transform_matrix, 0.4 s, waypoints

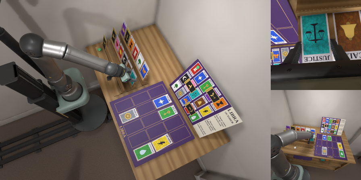R 481 -143 941, 59 -2 -81, 3 100 0, 66. Camera 301 -595 1860, 16 35 -92, 91 -41 0
matrix: -0.808 0.033 0.588 0.481 0.028 0.999 -0.017 -0.143 -0.588 0.003 -0.809 0.941; gripper: 0.066

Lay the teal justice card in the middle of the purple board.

matrix: -0.808 0.032 0.588 0.481 0.028 0.999 -0.017 -0.143 -0.588 0.003 -0.809 0.963; gripper: 0.065
